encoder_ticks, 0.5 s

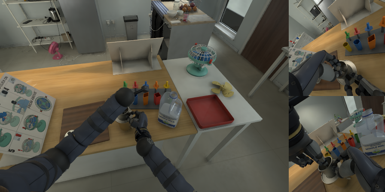R joints 10 -4 -49 83 -44 -34 127, 522 159 1015, 42 80 -42, 88 -47 0, 1, tips 16 35 124, 16 57 125, 7 45 63, -10 43 56, -22 42 51. L joints 26 20 -35 103 -5 -103 71, 540 201 1040, 0 0 -100, -74 -67 0, 9, tips 16 -34 125, 24 -60 126, 6 -56 125, -10 -40 62, -21 -39 56. Torso joints 911. Base. Head 10 48. Camera 128 12 1621, 66 12 -74, 17 -99 0
2158,2000,1495,2990,1550,1661,3490,1,16,35,124,16,57,125,7,45,63,-10,43,56,-22,42,51,2341,2273,1651,3223,1989,876,2851,9,16,-34,125,24,-60,126,6,-56,125,-10,-40,62,-21,-39,56,911,0,0,2048,2161,2594

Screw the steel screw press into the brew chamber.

2158,2000,1495,2991,1551,1661,3490,0,20,60,113,21,33,114,7,45,63,-11,43,56,-22,41,51,2343,2511,1635,3256,2457,1293,2280,0,17,-57,115,21,-46,121,6,-48,121,-10,-40,59,-21,-40,53,911,0,0,2048,2160,2594
